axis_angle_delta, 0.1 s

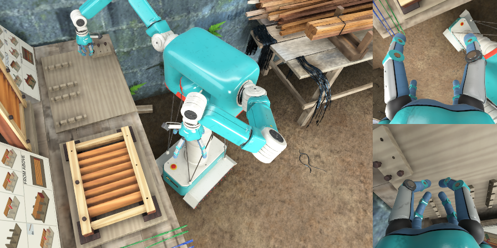R 266 -657 125, 1 0 -100, 100 3 1, 25, tips 0 -19 123, 19 0 123, 0 19 124, -19 0 123. L 416 236 343, 0 0 -100, 0 -100 0, 126, tips 0 73 123, 73 0 123, 0 -73 123, -73 0 123. Base. Camera 879 576 1253, -46 -36 -81, -68 73 6

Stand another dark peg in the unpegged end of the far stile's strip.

right position: -4.3 -4.4 -0.7; rotation: -0.03 -0.03 1.00 11.5; gripper: 2.5; thumb: 0.0 0.0 0.0; index: 0.0 0.0 0.0; middle: 0.0 0.0 0.0; ring: 0.0 0.0 0.0
left position: 0.0 -0.1 0.0; rotation: 0.19 -0.98 0.00 0.1
base: -0.1 0.0 0.0
